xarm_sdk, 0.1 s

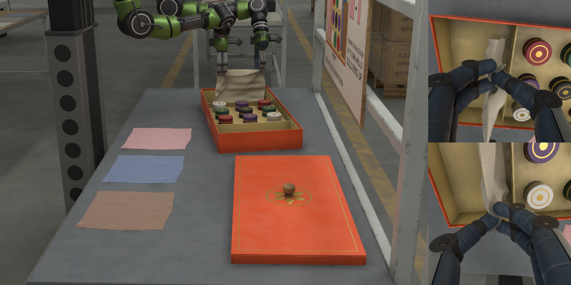R 422 122 969, -1 2 -100, 23 -97 -2, 0, tips 0 -9 145, 12 1 147, -12 1 146. L 575 160 970, 0 2 -100, 24 -97 -2, 0, tips 0 0 143, 12 -12 145, -12 -11 145. Base. Camera 672 -2089 1480, -12 93 -34, 99 12 -2
right.set_servo_cartesian([421.6, 122.3, 969.5, -178.8, 0.1, 13.6])
right.set_gripper_position(0)
right.move_thumb(0.0, -9.4, 145.4)
right.move_index(11.5, 1.4, 146.6)
right.move_middle(-11.5, 1.4, 146.1)
left.set_servo_cartesian([575.3, 160.1, 970.2, -178.8, -0.4, 13.7])
left.set_gripper_position(0)
left.move_thumb(0.0, -0.5, 142.5)
left.move_index(11.5, -11.9, 145.2)
left.move_middle(-11.5, -11.0, 144.8)
base.move(0.0, 0.0, 0.0)

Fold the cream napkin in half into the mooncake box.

right.set_servo_cartesian([418.3, 134.7, 957.8, -176.3, 0.0, 13.6])
right.move_thumb(0.0, 16.8, 130.5)
right.move_index(11.5, -19.1, 135.3)
right.move_middle(-11.5, -17.2, 136.0)
left.set_servo_cartesian([572.0, 172.4, 958.3, -176.3, -0.6, 13.7])
left.move_thumb(0.0, -19.1, 130.3)
left.move_index(11.5, 3.9, 138.3)
left.move_middle(-11.5, 3.8, 137.7)
base.move(0.0, 0.1, 0.0)
